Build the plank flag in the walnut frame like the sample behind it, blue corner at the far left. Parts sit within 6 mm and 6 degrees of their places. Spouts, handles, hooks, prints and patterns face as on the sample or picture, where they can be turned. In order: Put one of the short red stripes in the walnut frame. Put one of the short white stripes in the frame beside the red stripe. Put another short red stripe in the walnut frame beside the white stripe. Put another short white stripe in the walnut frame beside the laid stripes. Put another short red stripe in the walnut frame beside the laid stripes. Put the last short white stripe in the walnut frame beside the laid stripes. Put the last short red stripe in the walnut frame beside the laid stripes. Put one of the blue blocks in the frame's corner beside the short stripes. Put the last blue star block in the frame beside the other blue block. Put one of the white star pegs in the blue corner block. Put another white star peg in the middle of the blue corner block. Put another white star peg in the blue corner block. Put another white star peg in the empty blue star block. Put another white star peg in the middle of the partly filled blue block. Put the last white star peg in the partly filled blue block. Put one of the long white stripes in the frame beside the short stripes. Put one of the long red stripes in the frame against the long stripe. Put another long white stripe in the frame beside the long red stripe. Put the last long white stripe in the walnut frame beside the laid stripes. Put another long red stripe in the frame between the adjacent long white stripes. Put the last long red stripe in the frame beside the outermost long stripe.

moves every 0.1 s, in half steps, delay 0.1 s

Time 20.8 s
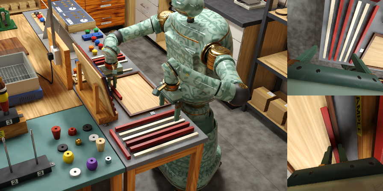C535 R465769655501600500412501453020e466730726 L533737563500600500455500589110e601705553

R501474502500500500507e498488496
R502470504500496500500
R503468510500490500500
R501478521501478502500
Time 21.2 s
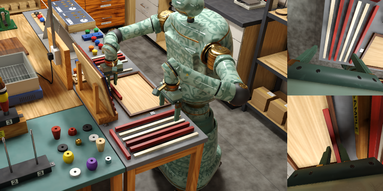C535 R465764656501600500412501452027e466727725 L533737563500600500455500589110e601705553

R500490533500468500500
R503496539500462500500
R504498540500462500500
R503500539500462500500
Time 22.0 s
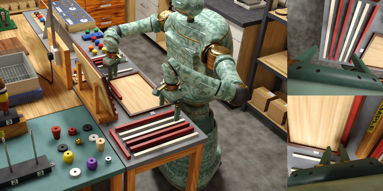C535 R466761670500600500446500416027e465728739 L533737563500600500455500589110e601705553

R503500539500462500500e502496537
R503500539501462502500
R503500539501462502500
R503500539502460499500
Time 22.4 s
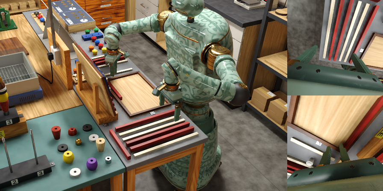C535 R466761678500600500473499404027e465728747 L533737563500600500455500589110e601705553

R503498539502460499500e506494539
R503500539500462500500
R503500539500462500500
R503500539500462500500
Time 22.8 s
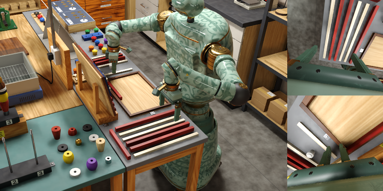C535 R467761686500600500502500400027e467728755 L533737563500600500455500589110e601705553

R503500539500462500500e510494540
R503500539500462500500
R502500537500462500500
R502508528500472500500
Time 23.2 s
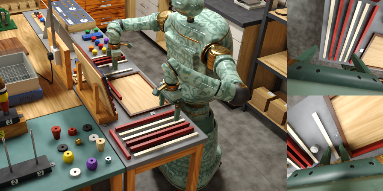C535 R467761694500600500530500405027e469728763 L533737563500600500455500589110e601705553

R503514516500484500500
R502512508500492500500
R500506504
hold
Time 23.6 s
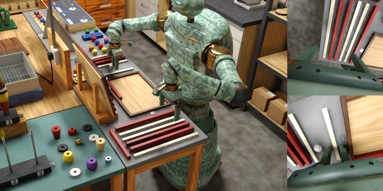C535 R468763699500600499544500410027e471731767 L533737563500600500455500589110e601705553

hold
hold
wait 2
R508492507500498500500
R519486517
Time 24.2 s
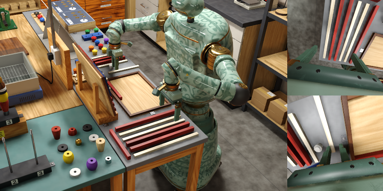C535 R467764699500600500544500410027e472731768 L533737563500600500455500589110e601705553

R539494535503498501500
R551508546503496501500
R542516537
R524516522500498500500
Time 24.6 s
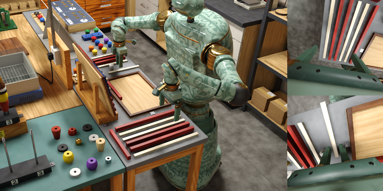C535 R475763705499600500546501411027e474728774 L533737563500600500455500589110e601705553

R511512510
R506506504
hold
R501500502
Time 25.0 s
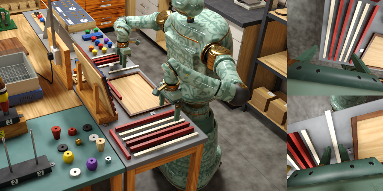C535 R478766708499600500547501412027e476730778 L533737563500600500455500589110e601705553

hold
R500500500
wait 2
R499512498500502500500
R498524496499504498500
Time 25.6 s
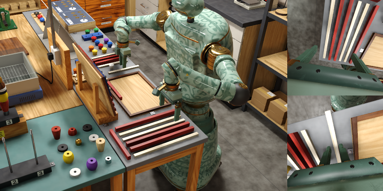C535 R478766708499600501547501412027e476730778 L533737563500600500455500589110e601705553

R498532496499504498500
R499530498500502500500
R501520502
R501508502
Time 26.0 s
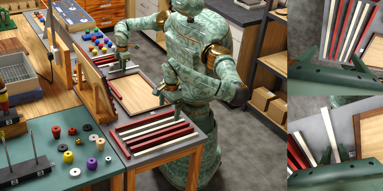C535 R477773708500600501545500411027e478734778 L533737563500600500455500589110e601705553

hold
hold
R500498500500500500473
hold
hold
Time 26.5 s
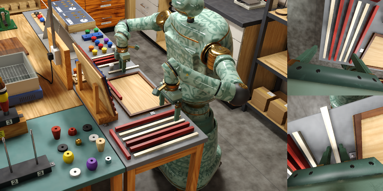C535 R477773708500600501545501411026e478734778 L533737563500600500455500589110e601705553

hold
hold
R503492501
R503484501
R500476500e495490498
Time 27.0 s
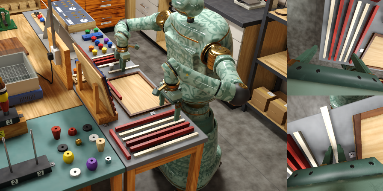C535 R478772708500600500545500411015e478734778 L533737563500600500455500589110e601705553

R500468500e491486495
R499462498500502500500
R500462496500506500500
R498472483500516500500
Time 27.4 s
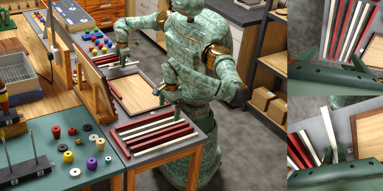C535 R477765707500600500544500410015e476731777 L533737563500600500455500589110e601705553

R497482470500526500500
R497492461500532500500
R496498460500536500500
R496498460500536500500
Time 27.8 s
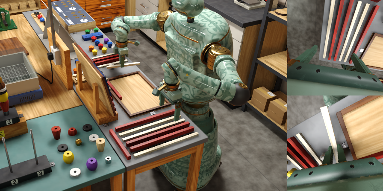C535 R477762701500600501525501403015e472727771 L533737563500600500455500589110e601705553

R498498459500536500500
R498498459498536501500
R496500460498538501500
R496498460500538500500
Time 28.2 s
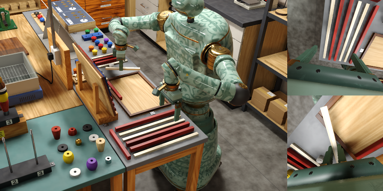C535 R476762692500600501498501400015e468725762 L533737563500600500455500589110e601705553

R496498460500536500500e489498459
R496498460497536499500
R496500460497536499500
R496498460500536500500
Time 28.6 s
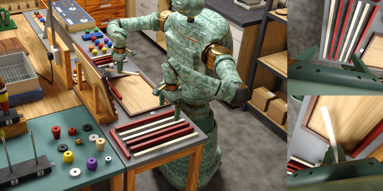C535 R475762683500600500470500404015e465724753 L533737563500600500455500589110e601705553

R498498459500536500500
R498498459500536500500
R496498460500536500500
R496498460498536501500
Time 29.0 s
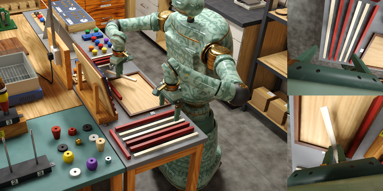C535 R474762674501600501446501416015e463721745 L533737563500600500455500589110e601705553

R497500461498536501500
R496498460500536500500
R496498460500536500500
R496498460500536500500e500496462
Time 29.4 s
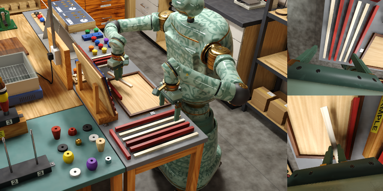C535 R473762665501600501425501434015e463718737 L533737563500600500455500589110e601705553

R498502463498534501500
R499508474498524501500
R500514487500512500500
R500512496500506500500
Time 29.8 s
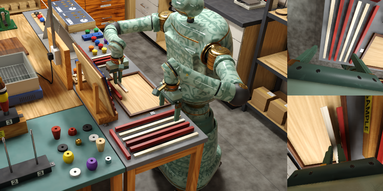C535 R473763658500600500413500451015e463718729 L533737563500600500455500589110e601705552

R501506497
R502502499
hold
hold
hold
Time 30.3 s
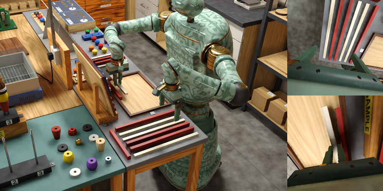C535 R473765658500600500412500452015e463719729 L533737563500600500455500589110e601705553

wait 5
R501508502500502500500
R500518500
R500526500500502500500
R500526500
R500520504
